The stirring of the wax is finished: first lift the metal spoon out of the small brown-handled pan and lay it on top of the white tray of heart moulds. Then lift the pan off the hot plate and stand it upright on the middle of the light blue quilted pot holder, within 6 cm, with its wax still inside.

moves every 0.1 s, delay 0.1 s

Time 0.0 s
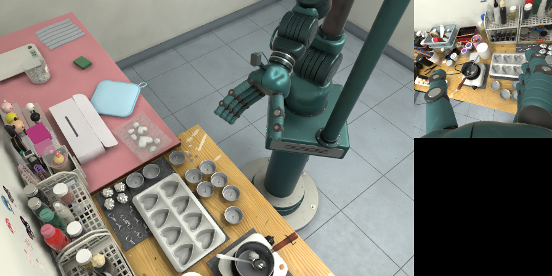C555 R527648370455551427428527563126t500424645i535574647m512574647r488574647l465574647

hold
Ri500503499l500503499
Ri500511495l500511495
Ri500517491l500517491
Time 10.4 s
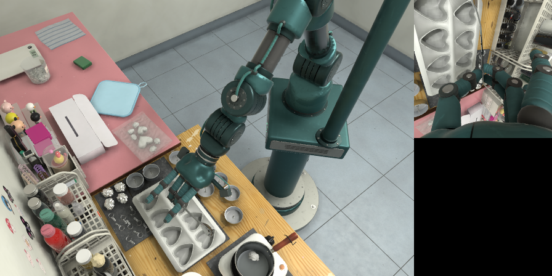C555 R480704350450578463444438445000t500490643i535579645m512505646r488506646l465586642

R483540521497513498500
R489543513498508499500
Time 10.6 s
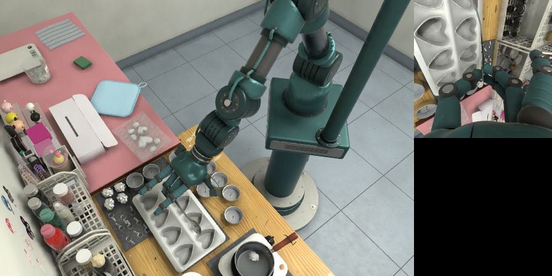C555 R475712355448579467437438453000t500490643i535579645m512505646r488506646l465586642

R495542506500504500500
R498532502500502500500
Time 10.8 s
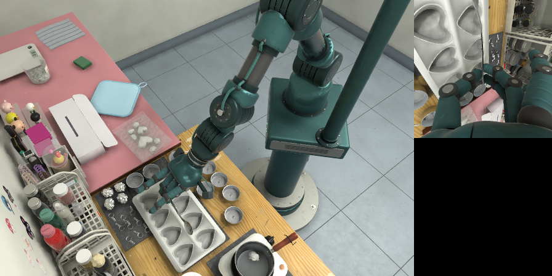C555 R474721358447579469434438457000t500490643i535578645m512506646r488505646l465586642

R499522501
R500515501
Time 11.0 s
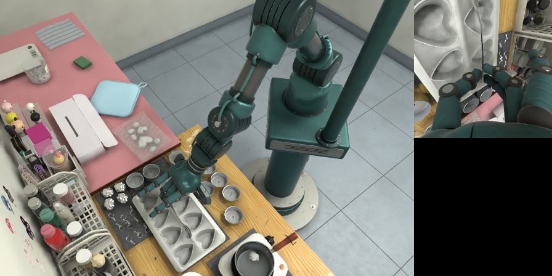C555 R473727358446579470434438458000t500490643i535578645m512506646r488505646l465586642

R501511500
R500506500
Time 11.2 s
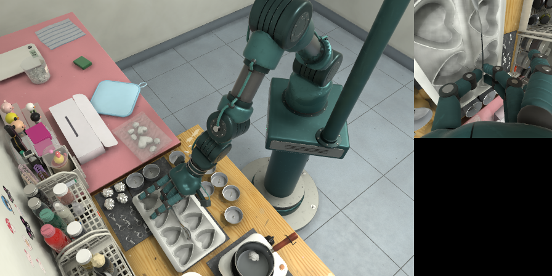C555 R473730358446579470434438458000t500490643i535578645m512506646r488505646l465586642

hold
R500500500
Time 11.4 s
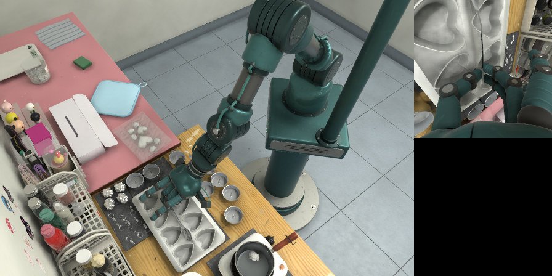C555 R473731358446579470434438458000t500490643i535578645m512506646r488505646l465586642

hold
Rt500508497m500495498r500493497l500502499
R500501500t500503499m500498499r500497499l500501500
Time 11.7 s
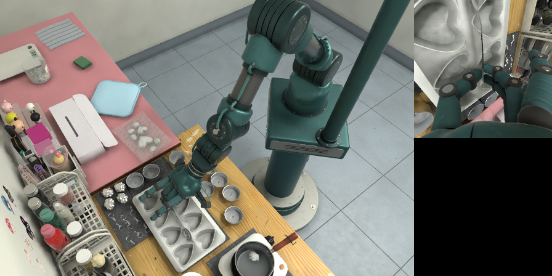C555 R473731358446579470434438458000t500490643i535578645m512506646r488506646l465586642

Rt500499500m500501500r500501500
hold
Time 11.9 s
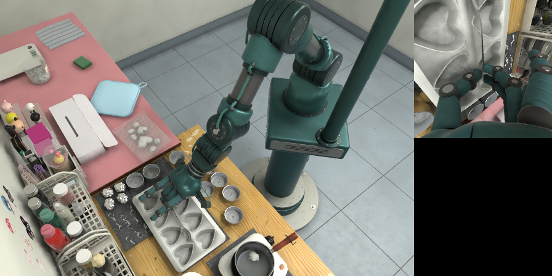C555 R473732358446579470434438458000t500490644i535578645m512506646r488506646l465587641

Rt500499500m500501500r500501500
R500499500t500499500r500501500
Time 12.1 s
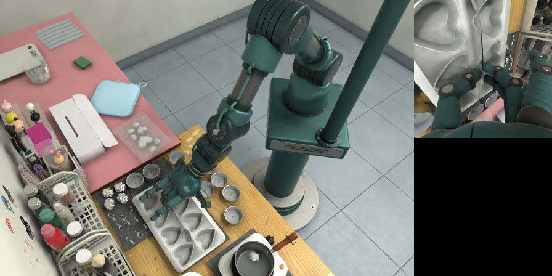C555 R473732358446579470434438458000t500489644i535578645m512507646r488507646l465586642

Rt500497500i500502499m500503500r500503500
R500498500t500492500i500509495m500508500r500509500l500507495
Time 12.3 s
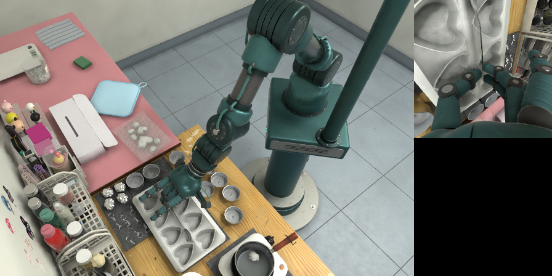C555 R473731358446579470434438458001t500488644i535578645m512507646r488508646l465586642

R500498500t500488500i500514492m500512500r500512500l500506496
R500498500t500487500i500519488m500514500r500513500l500511492
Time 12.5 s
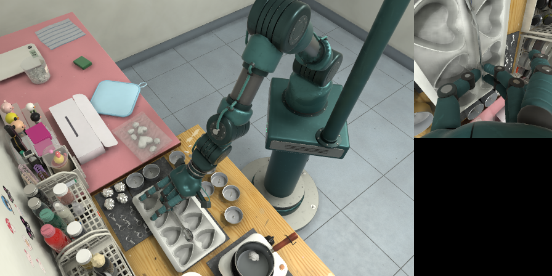C555 R473731358446579470434438458008t500485644i535582643m512511646r488512646l465587641

R500498500t500486500i500515490m500514500r500513500
R500497500t500486500i500511492m500513500r500513500l500512490
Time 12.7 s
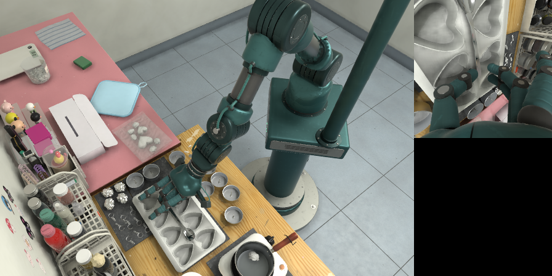C555 R473731358446579470434438458023t500478644i535593637m512519646r488520646l465591638

R500496500t500484500i500507495m500513500r500513500
R502493501t500481500m500512500r500513500l500508493
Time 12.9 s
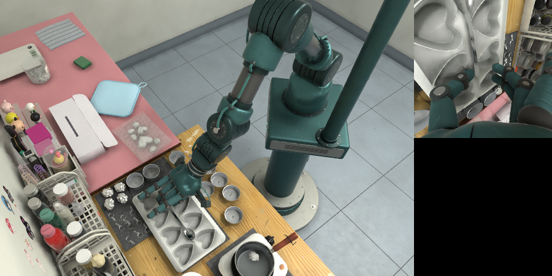C555 R473730358446579470434438458036t500472644i535599632m512527646r488527646l465596635

R505489502t500486500i500502498m500509500
R508482504t500493500i500501499
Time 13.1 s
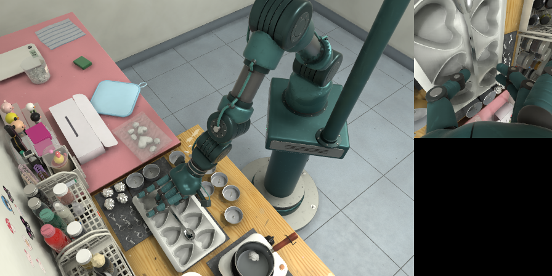C555 R474728358446579470434438458052t500463644i535601630m512534646r488534646l465598633

R511475505t500498500i500502498l500503498
R516468504i500503497
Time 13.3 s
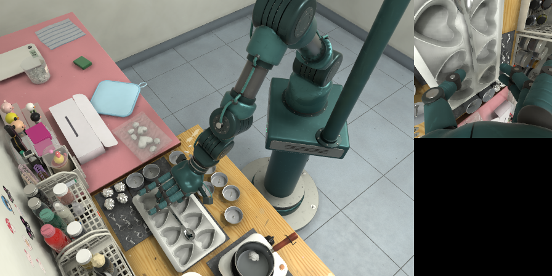C555 R476724359446579470434438458060t500459644i535600631m512537646r488537646l465599632

R520465502m500501500l500504496
R521465499l500503497
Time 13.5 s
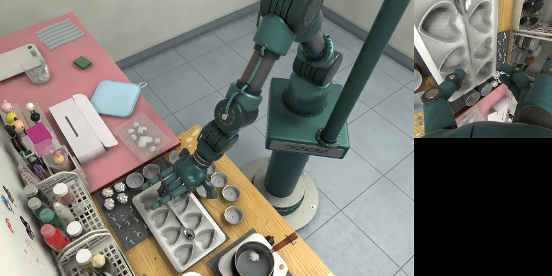C555 R479717360446579469434438458060t500459644i535600631m512537646r488538646l465600631

R519470498l500502498
R515478498
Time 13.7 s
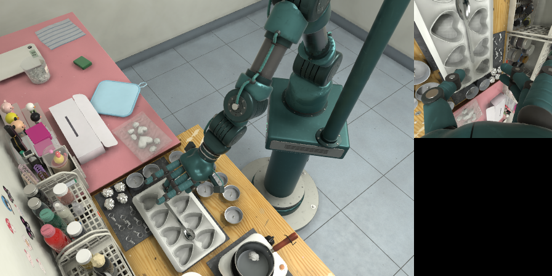C555 R484710360446579469434438458060t500459644i535600631m512538646r488538646l465602629

R510485498
R505493499
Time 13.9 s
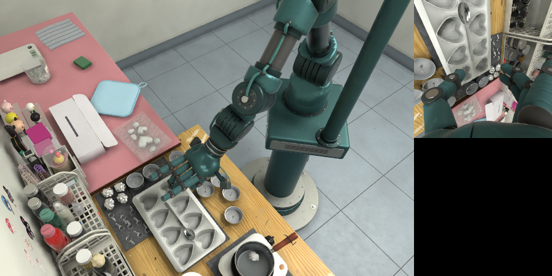C555 R487705360446579470434438458060t500459644i535600631m512538646r488538646l465602629

hold
R500500500
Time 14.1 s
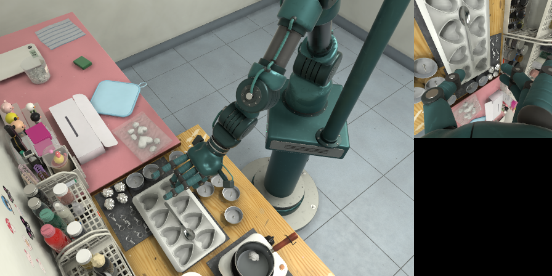C555 R488704360446579470434438458060t500459644i535600631m512538646r488538646l465602629

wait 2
Rt500495502i500499500m500506501r500506502l500496503
Rt500483504i500490507m500517503r500516503l500487510
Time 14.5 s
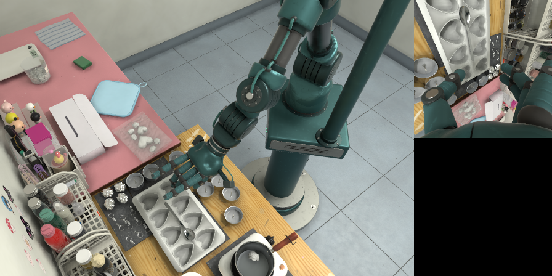C555 R488704359446579470434438458060t500459644i535600631m512538646r488538646l465602629

Rt500472502i500480512m500524502r500529501l500478514
Rt500470499i500483510m500530499r500529499l500476514
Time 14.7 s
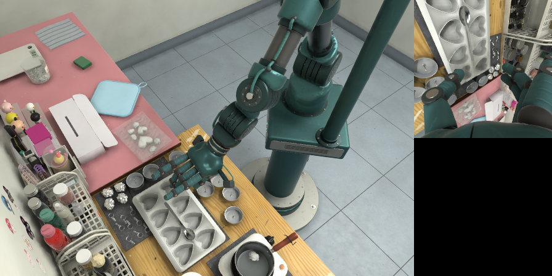C555 R488704359446579470434438458077t500452646i535593637m512548649r488547649l465596634

Ri500488506r500519498l500482510
Ri500491503m500513497r500511498l500490505
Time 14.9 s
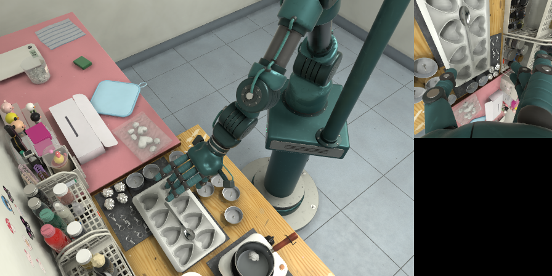C555 R488704359446579470434438458112t500435647i535581644m512565649r488567648l465581643

Rt500491498i500494502
hold
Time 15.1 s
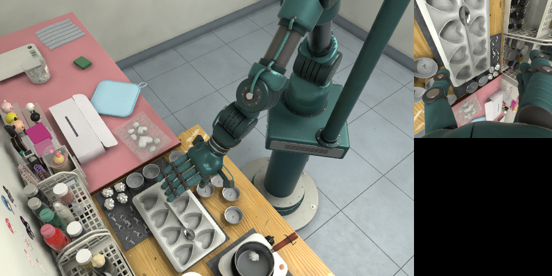C555 R488704359446579470434438458125t500429646i535576646m512572647r488572647l465575646

Rt500501499i500497501m500498500r500499500l500498500
R503499498500497499500t500509499i500494500m500495500r500495500l500494500
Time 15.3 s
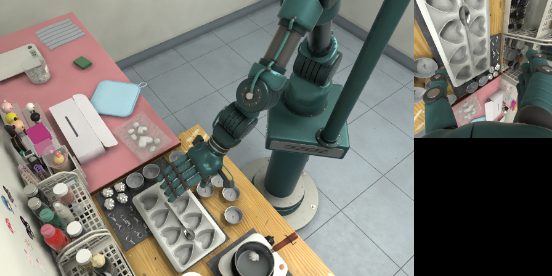C555 R488704359446579470434438458126t500425645i535574646m512573646r488573647l465574647

R508498496500493499500t500511499i500491500m500491500r500491500l500491500
R514498494499489498500t500509499i500490500m500490500r500490500l500490500
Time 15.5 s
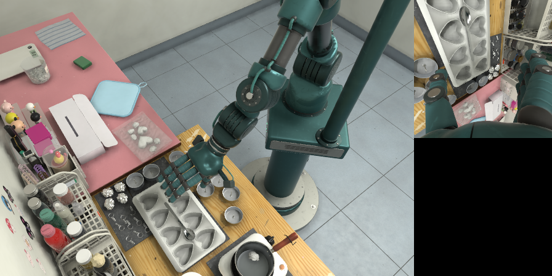C555 R489704359448579468434439456121t500431645i535570647m512570647r488570647l465570647

R518497492499486497500t500508499i500490500m500489500r500489499l500490500
R520497490499483496500t500507500i500489500m500489500r500490500l500489500
